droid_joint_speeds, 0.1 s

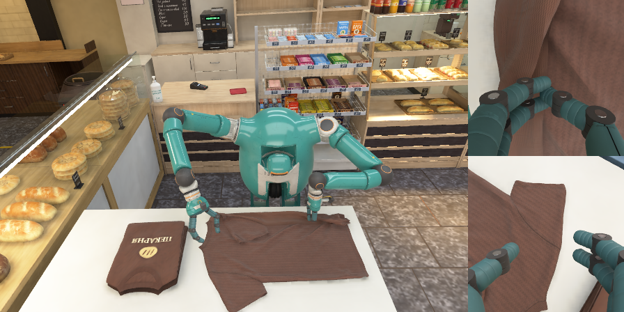R joints -51 140 41 94 144 -28 57, 537 -295 1028, 46 36 -81, 63 -77 2, 59, tips 0 -39 145, 12 38 146, -12 38 147. L joints 61 51 -57 125 -101 99 82, 315 141 888, -9 0 -100, 100 0 -9, 0, tips 0 2 143, 12 -3 146, -12 -1 145. Torso joints 487. Base. Camera 1369 -116 1910, -84 -6 -54, -4 100 -5

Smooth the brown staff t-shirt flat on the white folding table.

[0.00, 0.00, 0.00, 0.00, 0.00, 0.00, 0.00, 0.52, 0.000, 0.000, 0.000, 0.000, 0.000, 0.000, 0.000, 0.000, 0.000, -0.04, 0.00, -0.04, 0.16, -0.17, -0.02, 0.12, 0.81, 0.000, 0.061, -0.002, 0.000, -0.051, -0.003, 0.000, -0.054, -0.001, 0.000, 0.000, 0.000, 0.00]
